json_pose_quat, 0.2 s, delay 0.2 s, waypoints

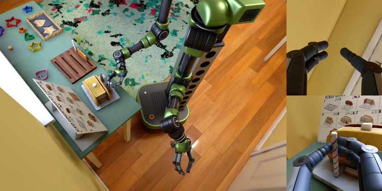R 477 87 862, 62 78 2, 78 -62 4, 7, tips 0 -11 146, 12 13 146, -12 12 147. L 207 695 969, 14 92 -36, -93 0 -36, 24, tips 0 21 145, 12 -20 147, -12 -20 147. Base. Camera 493 748 1927, -17 -45 -88, -97 22 7
{"right": {"position": [0.477, 0.087, 0.862], "rotation": [0.299, -0.623, -0.316, -0.650], "gripper": 0.007, "thumb": [0.000, -0.011, 0.146], "index": [0.012, 0.013, 0.146], "middle": [-0.012, 0.012, 0.147]}, "left": {"position": [0.207, 0.695, 0.969], "rotation": [0.491, -0.652, 0.508, 0.277], "gripper": 0.024, "thumb": [0.000, 0.021, 0.145], "index": [0.012, -0.020, 0.147], "middle": [-0.012, -0.020, 0.147]}, "base": [0.000, 0.000, 0.000]}

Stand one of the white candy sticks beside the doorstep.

{"right": {"position": [0.477, 0.087, 0.857], "gripper": 0.000, "thumb": [0.000, -0.004, 0.143], "index": [0.012, 0.010, 0.145], "middle": [-0.012, 0.005, 0.144]}, "left": {"rotation": [0.493, -0.650, 0.507, 0.277], "gripper": 0.023}, "base": [0.000, -0.001, 0.000]}
